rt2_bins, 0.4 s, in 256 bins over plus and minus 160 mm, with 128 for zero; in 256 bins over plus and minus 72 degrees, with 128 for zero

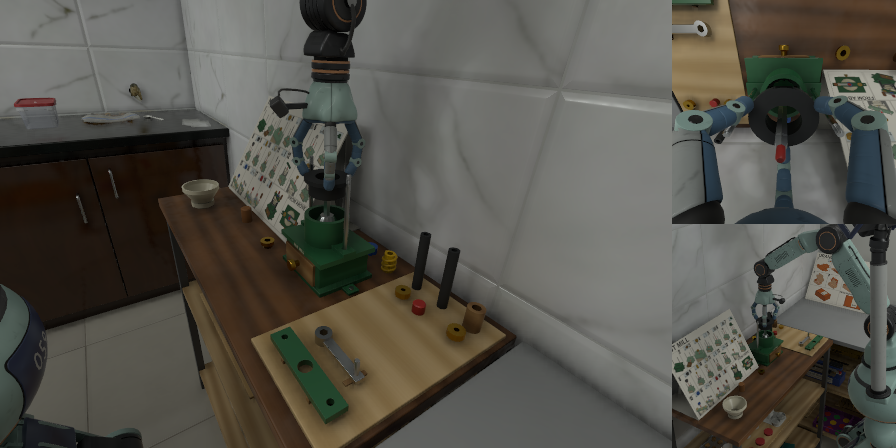R 510 -2 201, 0 0 -100, 50 87 0, 77, tips 0 -47 146, 40 23 146, -40 23 146. Base. Camera 196 -485 394, 51 73 -45, 83 -55 4

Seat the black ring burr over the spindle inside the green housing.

0 128 128 108 128 128 128 191 128 128 128 128 128 128 128 128 128 128 128 128
